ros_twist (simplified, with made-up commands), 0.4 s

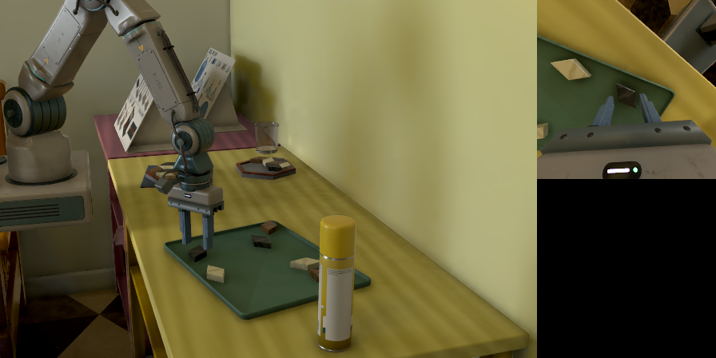R 380 -323 41, 1 0 -100, -67 74 0, 45. Base. Camera 182 -1650 592, 24 92 -30, 97 -26 0

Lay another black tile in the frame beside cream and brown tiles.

twist: {linear: {x: -0.001, y: 0.000, z: -0.010}, angular: {x: -0.01, y: 0.00, z: -0.01}}
gripper: {position: 0.045}
cmd_vel: {linear: {x: 0.000, y: 0.000}, angular: {z: 0.000}}
